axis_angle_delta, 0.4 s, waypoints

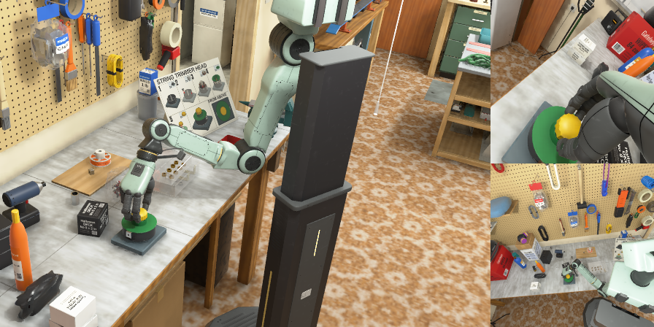R 124 497 107, 1 0 -100, -51 86 0, 40, tips 20 26 149, 31 85 150, 8 86 150, -13 52 68. Base. Camera -1136 1157 1128, 66 -56 -50, -60 -80 10

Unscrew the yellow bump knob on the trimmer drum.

position: 0.1 0.2 0.1; rotation: -0.01 0.01 1.00 37.0; gripper: 2.5; thumb: -0.2 0.5 -0.1; index: 0.0 -0.1 0.0; middle: 0.0 -0.3 0.0; ring: 0.0 -0.1 0.3
base: 0.0 0.0 0.0
